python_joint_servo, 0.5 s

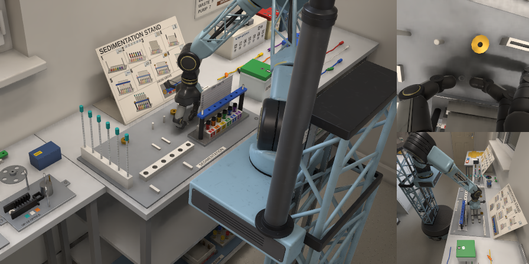R joints 59 57 42 114 -67 38 109, 588 -246 796, 0 0 -100, 17 -98 0, 26, tips 0 -26 157, 30 125 157, 0 23 160, -30 125 157. Torso joints 543. Camera -419 969 1952, 49 -63 -60, -76 -65 6
arm.servo_j([1.025, 1.000, 0.741, 1.995, -1.168, 0.664, 1.907])
arm.gripper.move(0.026)
arm.move_thumb(0.000, -0.026, 0.157)
arm.move_index(0.030, 0.125, 0.157)
arm.move_middle(0.000, 0.023, 0.160)
arm.move_ring(-0.030, 0.125, 0.157)
torso.move(0.543)

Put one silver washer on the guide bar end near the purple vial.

arm.servo_j([1.028, 1.005, 0.743, 1.995, -1.178, 0.666, 1.915])
arm.gripper.move(0.027)
arm.move_thumb(0.000, -0.026, 0.158)
arm.move_middle(0.000, 0.024, 0.160)
torso.move(0.542)
